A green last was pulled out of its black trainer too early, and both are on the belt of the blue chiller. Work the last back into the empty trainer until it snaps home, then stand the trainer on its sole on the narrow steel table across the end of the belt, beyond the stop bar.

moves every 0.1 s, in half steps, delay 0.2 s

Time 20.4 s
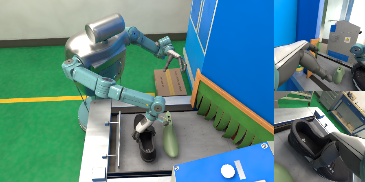C547 R506769415516599495406514469078t515503624i521596626m504596625e455710449 L549733501478550416417536543096t515512623i521394624m504394625e539774600

R504448498500470500500
R505458498502464501500e485462498
R505468498502462501500
R505474498500462500500
R504476498500462500500
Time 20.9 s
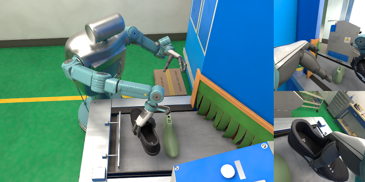C547 R507757414516599500416514447078t515503624i521596626m504596625e451701448 L549733501478550416417536543096t515512623i521394624m504394625e539775600

R504482498500462500500
R505486498500462500500
R504488500500462500500
R504490500500462500500
R503496499500464500500e477488487
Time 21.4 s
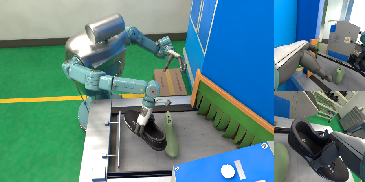C547 R509752414515599505440514422078t515503624i521596626m504596625e444696445 L549733501478550416417536543096t515512623i521394624m504394625e539775600

R503498499500464500500
R504498500500462500500
R504498500500462500500
R504498500500462500500e475494488
R502496501500462500500
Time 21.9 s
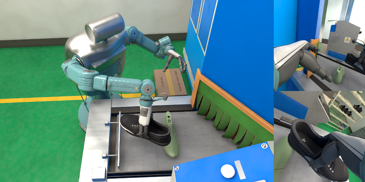C547 R510752414512599510473513405078t515503624i521596626m504596625e438694441 L549733501478550416417536543096t515512623i521394624m504394625e539774601

R502498501502462501500
R503498499501462498500
R503500499500462500500
R502498501500468500500
Re490498497
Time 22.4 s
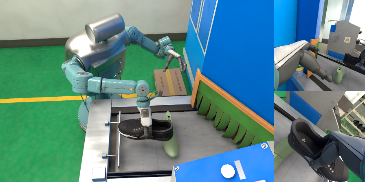C547 R510752414509599514505514401078t515503624i521596626m504596625e431694437 L549733501478550416417536543096t515512623i521394624m504394625e539775600

R499498502500496500500
R500498500
hold
R500498500500494500500 L500500500503502495500
R500498500500480500500 L501502498505510482500
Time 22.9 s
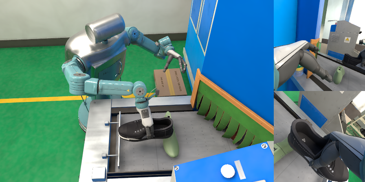C547 R511752414507599515516514402078t515503624i521596626m504596625e430694437 L549733501478550416417536543096t515512623i521394624m504394625e539775600

R500498500500468500500 L501502494509516473500
R500498500500462500500 L499502493511518469500
R501498503500462500500 L499502493511518469500
R501498503500462500500e483502493 L499502493511518469500
R500498500500464500500 L499502493511518469500
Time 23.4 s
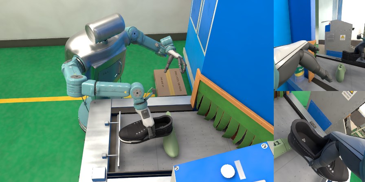C547 R511752415503599516539513409078t515503624i521596626m504596625e425696434 L549734500479560422431548555096t515512623i521394624m504394625e543769603

R500498500500464500500 L498502492509518468500
R500500500500462500500 L498502492511518469500
R500498500500462500500 L498504495511518469500
R498498499500462500500 L498504495511518469500
R497498501500462500500 L499502493511518469500
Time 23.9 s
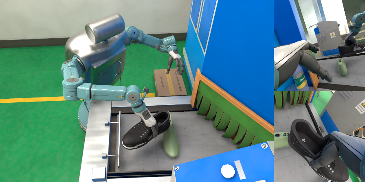C547 R510752415498599516567513427078t515503624i521596626m504596625e421699431 L549735499486572432457558569096t515512623i521394624m504394625e547762604

R497500501499464502500 L498502492511518469500
R497504501499464502500 L497504494508520470500
R497506501498462499500 L496504495506520469500
R497512498498462499500e498516495 L495504497503522470500
R497514501496462500500e502512497 L494504499502522471500
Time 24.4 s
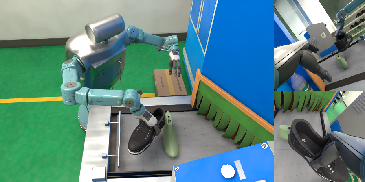C547 R510752415492599514588514454078t515503624i521596626m504596625e420704429 L549737497497580439487560579096t515512623i521394624m504394625e550757602

R497516501496462500500 L494504503500524472500
R496518500496462500500 L492506502498524471500
R494522499496464500500 L491504504495526472500
R494524499497464498500 L490504506494526474500
R494532499497462498500 L492504507494526474500
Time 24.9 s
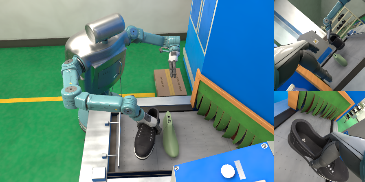C547 R509757414489599507598512487078t515503624i521596626m504596625e420709428 L547738497506579439520559578096t515512623i521394624m504394625e551755603

R497544498497468501500 L491506504494526474500
R498556499497480501500 L491506504494526474500
R499560502497490501500e504526498 L493506505494526474500
R497558501e499524497 L493504505494526474500
R500550500500500500500e501520498 L493504505496526475500
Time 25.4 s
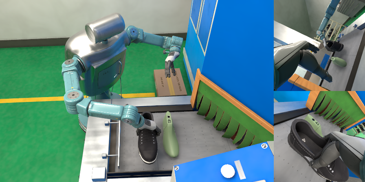C547 R508769414488599502599512513078t515503624i521596626m504596625e421718427 L545739498509574433552554566096t515512623i521394624m504394625e550757603

R500540500e503516499 L491504504497526473500
R500528500e503512499 L493504505495522476500
Re500506500 L495502504496512486500
R501510503t503543495i499472501m500479498 L500502500499504497500
L501500498
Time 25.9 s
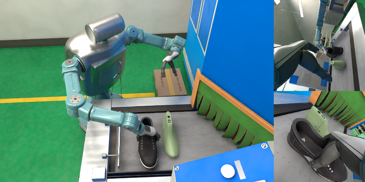C547 R507779414488599503599511513078t515503624i521596626m505596626e422722427 L543740499510568428576542550096t515512623i521394624m504394625e550758601

hold
Rt502526500i499484502m499488500 L500502500500504496500
R499504502t500504500i500497500m500498500 L496502502499514486500
R499502502t500499500i500501500m500501500 L493504505497522477500
Rt500499500i500501500m500501500 L493506505494526474500
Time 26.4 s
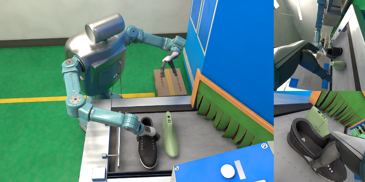C547 R508779414489599503598511513080t515502624i521596626m505597626e422722427 L543740499509568427580538546096t515512623i521394624m504394625e551757599

Rt500499500i500501501m500501500 L493506505494526474500
R500502500t500499500i500501501m500502500 L493504505494526474500
Rt500491500i500503500m499507500 L494504503496522479500
Rt500490499i500501500m499507500 L497502501497512489500
Rt500492499m499504500
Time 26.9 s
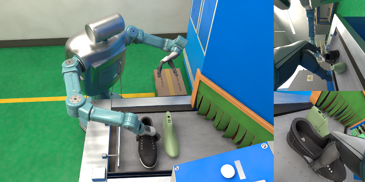C547 R508779414488599502598512513090t515497624i521605624m505599626e422721427 L541741500507562422594521526096t515512623i521394624m504394625e551757596

Rt501497499m499500500
Rt501500499
R500492500 L497500501500504496500
R500462500t500504501 L496504502498514487500
R505432503t500504502i500501500 L494504503496522479500
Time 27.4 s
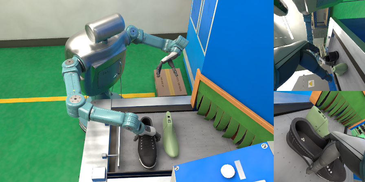C547 R508779414488599501598512513096t516486622i521605624m504604626e422721427 L541741500507561421596519523096t515512623i521394624m504394625e551757595

R516418512497500498500t500503502 L493504505494524474500
R532424525492500498500e521454512 L494504503495522476500
R549434539488500498500e530452519 L496504502498514487500
R558448551482502495500i500499500e538456522 L499502502
R561470562474504492500i500498501
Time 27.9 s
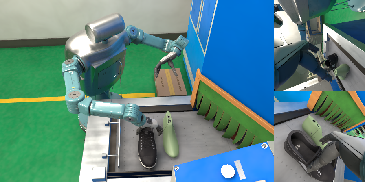C547 R514760419489599496599511512096t516490624i521606624m504604626e426711429 L539742501502557418600500503096t515512623i521394624m504394625e552756592

R559492566468504491500
R556508568468502491500
R550516565469502489500
R546520565467504488500e547474536
R544522564466504490500e553474544
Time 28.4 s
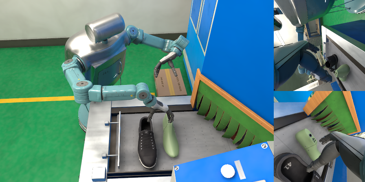C547 R528758433495596473599507508096t516490624i521604625m504604626e436703436 L539742501502557418600501503096t515512623i521394624m504394625e552756592

R544522564466504490500e561482551
R540520555471502490500
R523512532
R506504510495500497500
hold
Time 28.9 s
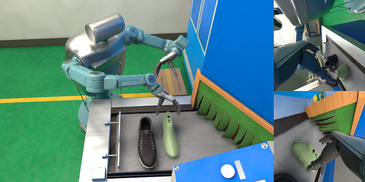C547 R539763448502585447600500504096t516490624i521604625m504604626e449700447 L539742501502558418600501503096t515512623i521394624m504394625e552756592

hold
R501528482t499506501i500495501m500497500
R501554466t499507501i500490501m500492500
R501566457t500507500i500489500m500489499e500554479
R502560460t500504500i500497500m500491500e496554479
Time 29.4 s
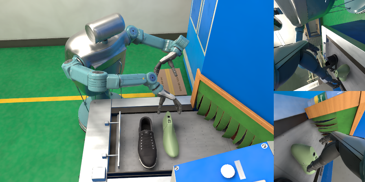C547 R539766446503585447600499504093t515493624i521601626m504602626e449703445 L539742501502557418600500503096t515512623i521394624m504394625e552756592

R500550468500500500500t500504500i500498500e496540486
R499538477i500498500m500499500e499526493
R501530482t500513501i500491500m500497500e502522497
R501526482t500502500i500499500m500499500
R501516489t500509500i500496500m500496500
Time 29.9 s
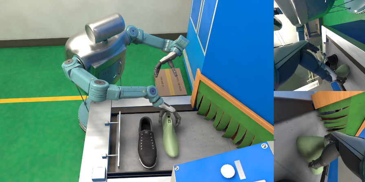C547 R540780437502585447600500504073t515502625i521590626m504592625e449713442 L539742501502557418600501503096t515512623i521394624m504394625e552756592

R500506496t500495499i500504499m500501500
hold
hold
Rt500503500i500496500m500497500
Rt500510500i500490500m500491500
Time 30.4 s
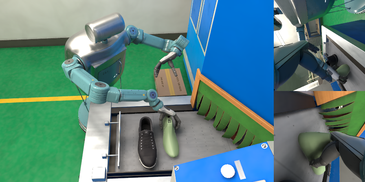C547 R540783435502585447600499504074t515502624i521592625m504591625e449715442 L539742501502557418600501503096t515512623i521394624m504394625e552756592

Rt500513500i500486500m500488500
Rt500511500i500487500m500488500
Rt500498500i500500501m500488500
Rt501516499i499490500m500496499
Rt502535493i499478496m501491497
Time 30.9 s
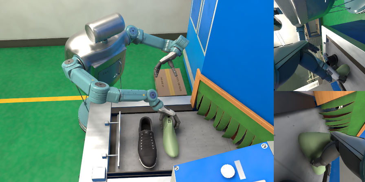C547 R540782436503585447600499504058t515509625i521582626m504581626e449715442 L539742501502557418600501503096t515512623i521394624m504394625e552756592

Rt504549485i499469492m501486495
Rt504547486
Rt505548484i499467491m500483495
R500502500500500500500
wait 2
R500470500
R500440500
R500418504
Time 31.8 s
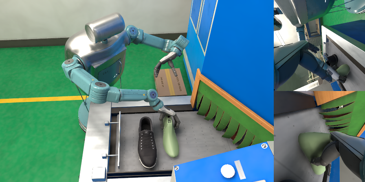C547 R540782436502585447600500504054t515512624i521582626m504581625e449714442 L539742501502557418600501503096t515512623i521394624m504394625e552756592

R497414514498502499500e492450507
R492418535500506500500e495446513
R487424555500510500500t501548484m501485496e499450518
R480432572500510500500e503452523
R479438578500512500500e508452530
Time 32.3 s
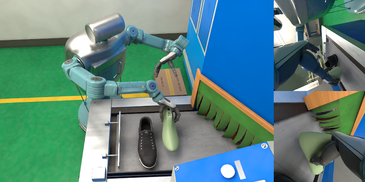C547 R538763440500585448600500501054t518511625i521581626m504579625e447702444 L539742501502558418600501503096t515512623i521394624m504394625e552756592

R477440581500514500500e511452534
R477444577500512500500e510456535
R486466549500508500500
Rt500548484
hold
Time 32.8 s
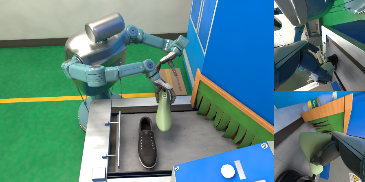C547 R532749460495586449600500491054t517511625i521581625m504579625e448692451 L539742501502558418600501503096t515512623i521394624m504394625e552756592

hold
R473476508507502488500 L508500498498502499500
R445456512516504477500 L514500496497504498500
R430446513518506471500 L513498494496504500500
R434452515518506471500 L515500494496504500500
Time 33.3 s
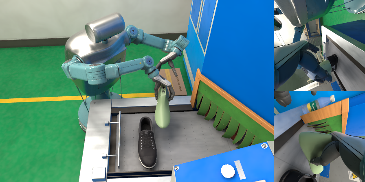C547 R529746462499588452599494488054t516511625i521581626m504580625e442690447 L540742501502557418600500502096t515512623i521394624m504394625e552756591

R440458512518506471500e429492467 L519500495496504500500
R443464507516508472500e430494470 L517498494496504500500
R450472504515508474500e442502476 L517500494496504500500
R458480501512510475500e449508476 L517500494494504499500
R470500492510512474500e464520478 L516500495494504499500
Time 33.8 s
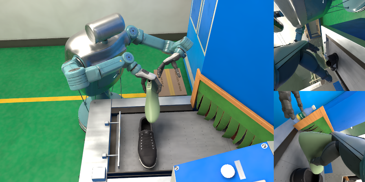C547 R514736465521592467594471480054t516511625i521581625m504580625e423688437 L544742499498553416600500498096t515512623i521394624m504394625e552757589

R480518482509516473500e478528478 L516500495496504500500
R487530474509518473500e488540477 L511500497497504501500
R490530473507518472500e494544478
R492530473505518475500t501548484m501485497e500542484 Le500500500
R496528475502516480500e502532488
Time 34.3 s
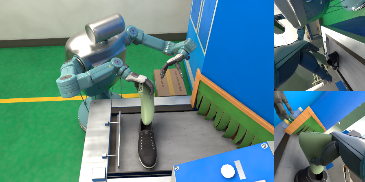C547 R508740460542586472578450463054t515511625i521581625m504580625e417697431 L548742498495550413600500494096t515512623i521394624m504394625e552756587

R498514483500510488500
R498500496498504495500
hold
hold
R501508487499510493500
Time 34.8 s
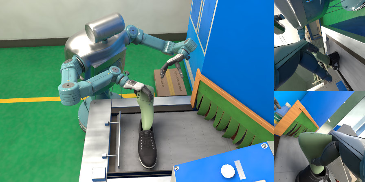C547 R508744456548582470569443456054t513511624i521580625m504580626e418702429 L548742498495550413600500494096t515512623i521394624m504394625e552756587

R503520474501520487500
R503528470501522487500
R503524470498518487500
R502522469495514488500
R502522469495512493500e508520498
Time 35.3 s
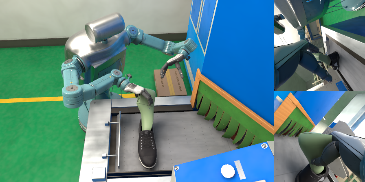C547 R508749451550579464559438447054t513511624i521580625m504580626e422709429 L548742498495550414600500494096t515512623i521394624m504394625e552756587

R500522468496510495500t505549484i500469492m500485496e500516496
R498520467496508495500e494514494
R498518467496504495500e489512496
R499514469e486510497
R500510472e481508494
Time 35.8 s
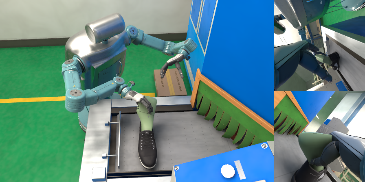C547 R509756441552574457549433444054t514510624i522580625m504579625e421714427 L548742498495550413600500494096t515512623i521394624m504394625e552757587

R500508472e481506494
R499506469497496501500e477502496
R496504470496494502500e471498495
R496502470497490505500e465494494
R496504466497490510500e462492494
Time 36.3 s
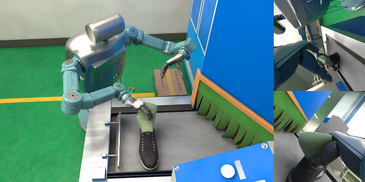C547 R509758434552574457550433445054t516510625i522580625m504579625e416715426 L548742498495550413600500494096t515512623i521394624m504394625e552757587

R498506471498492508500e470494497
R496502482498498503500t498549484m500488497e485498498
Re497502498
R499504486
hold
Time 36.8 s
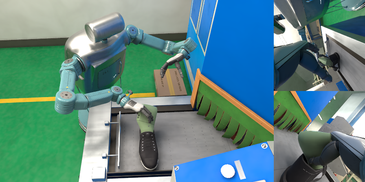C547 R508759431551576461557436449054t520510625i523580625m504578625e411714425 L548742498495550413600500494096t515512623i521394624m504394625e552757587

R497502485497500501500
R498502483500490509500t496549484
R499500481501480519500
R499496481502476524500
R501496482503474527500t493550484i498470492e473464508
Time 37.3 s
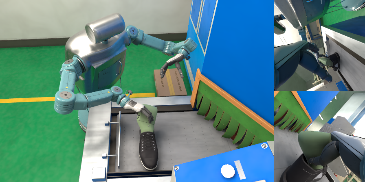C547 R508758431550579465562439452054t521509625i522580625m504577625e407712425 L548742498495550413600500494096t515512623i521394624m504394625e552757587

R501494482501472526500e476458510
R501492482502472522500e483458509
R501494487502482513500t491550484m501490498
R501496489
hold
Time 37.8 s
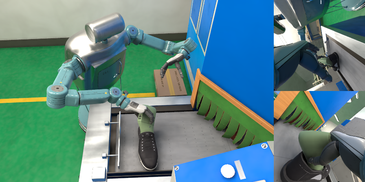C547 R508758430538590479583456466054t522510625i521580625m503577625e402702427 L548742498495550413600500494096t515512623i521394624m504394625e552757587

Rt489550484
R500498491497500498500
R500502491493508489500
R499506493489518480500t488550484m502490498
R500508496487524474500
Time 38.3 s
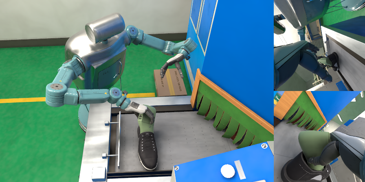C547 R508758429540589477581454464054t519510625i521580625m504577625e403704427 L548742498495550413600500494096t515512623i521394624m504394625e552757587

R501506494486526472500
R500504496486526472500
R500502496486526472500e538536498
R499502493489518480500
Rt501549484i499473492m499487496
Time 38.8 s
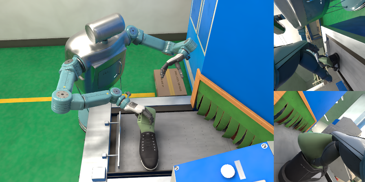C547 R508760430550578462562437453053t511510624i522578625m506578626e410714425 L548742498495550413600500494096t515512623i521394624m504394625e552757587

hold
Rt504549485
R501498487494500499500
R502498485494490506500
R500496484496482516500t505549485
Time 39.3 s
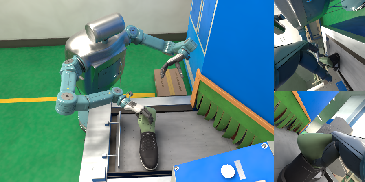C547 R509760430551575459557434451053t509510624i524577625m506578626e411715425 L548742498495550413600500494096t515512623i521394624m504394625e552757587

R500496484500478521500
R502496485501476523500t503551484m499488497
R502494485501474523500e475462507
R501494487502474524500
R501496487504474525500
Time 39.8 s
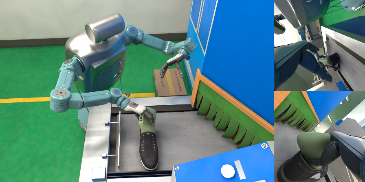C547 R509759429543585470576448462053t516509624i523578625m505577625e405708426 L548742498495550413600500494096t515512623i521394624m504394625e552757587

R500498488502476524500e493476505
R500498491503484515500i498471492m500491498e497490505
R500502496501492507500e499496502
hold
R498504495
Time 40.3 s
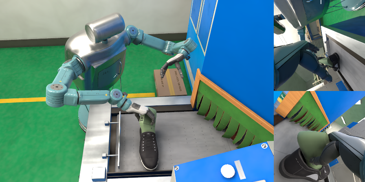C547 R509758428535591478588460473051t519512625i521579625m504576625e403703427 L548742498495550413600500494096t515512623i521394624m504394625e552757587

R498506495501498503500t498537491i500477495m500493499
R499504497t498513499i500492499m500498500
R500500500500500500500t500499500i500501500m500501500
Rt499499500i500502500m500502500
Rt499500500i500503500m500503500
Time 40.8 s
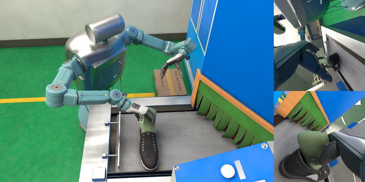C547 R509758428536591478587459473053t520509625i521579625m504575625e402703427 L548742498495550413600500494096t515512623i521394624m504394625e552757587

Rt499500500i500503500m500503500
Rt498497499i500506500m500506500
Rt497494499i500511500m500511500
Rt495494499m500510500
Rt497498500i500504500
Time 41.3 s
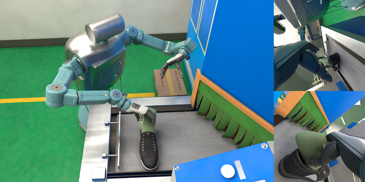C547 R509758428535591478587459473069t518503624i521589625m504585625e402703427 L548742498495550413600500494096t515512623i521394624m504394625e552757587

Rt498501500i500499500
Rt500503500
R501502503
hold
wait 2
R494476503t500496500i500504500m500505500 Lt500495501i500505501m500506500
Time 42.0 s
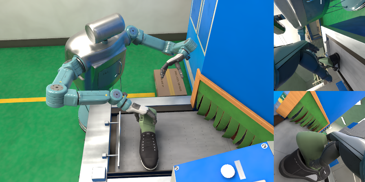C547 R509758428535591478588460474071t515504624i521590625m504589625e403703427 L548742498495550413600500494096t515512623i521394624m504394625e552757587

R488450505501498503500t500490500i500510500m500510500 Lt500489501i500511501m500511500
R488426498502494505500t500488500i500511500m500512500e475470511 Lt500492501i500507501m500512500
R490420490505492512500e480472511 L496498495501500498500t500494500i500505500m500505500
R493432475509486517500i500503500e489472512 L477490468502506492500t500499500i500501500m500500501
R499450465511482520500e505482507 L454478444504514484500t500489501i500507501m500502500
